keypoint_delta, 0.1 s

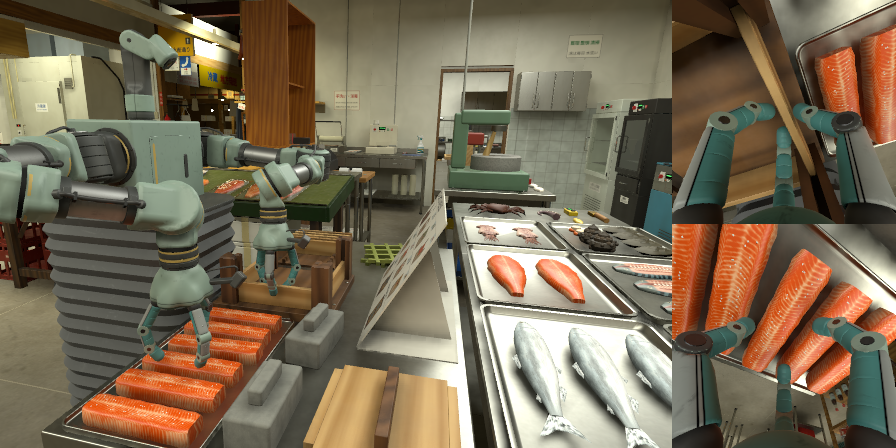R -245 368 611, 0 100 1, -24 1 -97, 70, tips 0 -44 147, 37 21 147, -37 21 147. L -133 362 867, 2 100 -8, -10 -8 -99, 24, tips 0 20 147, 17 -10 146, -17 -10 147. Base. Camera 427, 0 24 97, 100 -1 0

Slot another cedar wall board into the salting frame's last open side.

R500500500501500504499500495t500500500i500500500m500500500 L499490500500500496501501505t500500500i500500500m500500500 B500500500
